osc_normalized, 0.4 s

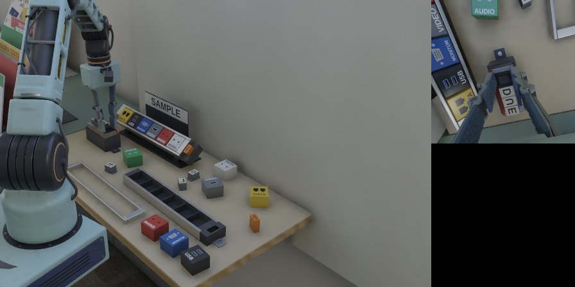R 480 303 81, -2 -6 -100, -98 20 0, 28. Base. Camera -423 -736 744, 72 51 -48, 59 -81 2

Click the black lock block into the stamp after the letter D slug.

[-0.006, -0.001, 0.085, 0.004, 0.003, 0.000, -0.07, 0.000, 0.000, 0.000]
